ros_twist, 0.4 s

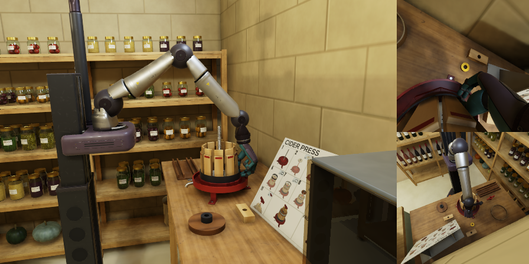R 596 -89 90, -46 10 -88, 85 -26 -47, 7, tips 15 36 124, 24 57 125, 6 58 125, -10 43 56, -22 41 51. Base. Camera 199 -1204 515, 19 96 -20, 98 -20 -3

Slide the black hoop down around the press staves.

twist: {linear: {x: 0.053, y: -0.014, z: 0.090}, angular: {x: 0.00, y: -0.02, z: -0.02}}
gripper: {position: 0.019}
thumb: {thumb_x: 0.000, thumb_y: -0.018, thumb_z: -0.001}
index: {index_x: 0.000, index_y: 0.009, index_z: 0.000}
middle: {middle_x: 0.000, middle_y: 0.010, middle_z: 0.000}
ring: {ring_x: 0.000, ring_y: -0.008, ring_z: 0.008}
little: {little_x: -0.001, little_y: -0.002, little_z: 0.008}
cmd_vel: {linear: {x: 0.000, y: 0.000}, angular: {z: 0.000}}
